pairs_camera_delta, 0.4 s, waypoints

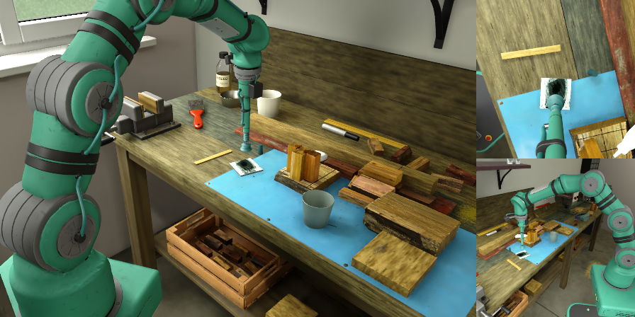R 22 -26 1163, -1 87 49, 77 -31 55, 40. Camera 1429, 1 -87 -49

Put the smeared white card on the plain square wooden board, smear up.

position x=-2 y=+48 z=+28 grip=-40
